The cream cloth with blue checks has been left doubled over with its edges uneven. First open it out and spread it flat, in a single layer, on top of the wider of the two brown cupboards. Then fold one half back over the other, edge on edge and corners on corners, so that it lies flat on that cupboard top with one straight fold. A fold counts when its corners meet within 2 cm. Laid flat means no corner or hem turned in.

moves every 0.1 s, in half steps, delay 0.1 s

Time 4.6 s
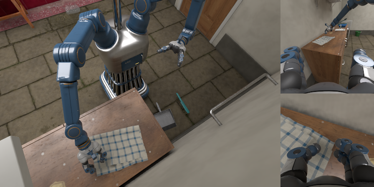C566 R459699245538566435424482437029t500475614i515526616m485526616e437623347 L556669387441507420420503560115t500572616i515429617m485429617e579592455

R500498500
Rt500497501
R500502500
R502514500
R506528499
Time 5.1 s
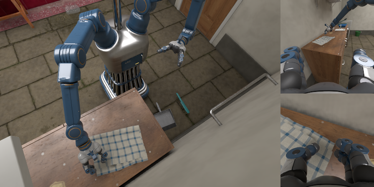C566 R459700245538566435424482438034t500471616i515528617m485528617e437624347 L556669387440507420420503560115t500572616i515429617m485429617e579592455

R510538497
R510542497
R506536499
R500526500
R500518502
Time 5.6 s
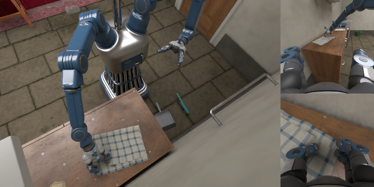C566 R461710244538566435424482438035t500471616i515528617m485528617e437632345 L556669387440507420420503560115t500572616i515429617m485429617e579592455

R500514500
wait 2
Rm499501501
hold
Rt500503500i500498501m499498501
R498504502498500502500t500505500i500496500m499495500
R500504502497500507500i500496500
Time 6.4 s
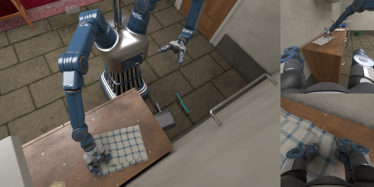C566 R461712244538565435424482438034t500471616i515528617m486528617e437634344 L556669387440507420420503560115t500572616i515429617m485429617e579592455

R500504502497500507500t500505500i500495500m499494500
R502504502495500507500t500505500i500495500m499494500
R500504500493500509500t500505500i500495500m499494500
R498506500493500509500t500504500i500495500m499494499
R500508502492500511500t500504500i500495500m499493499
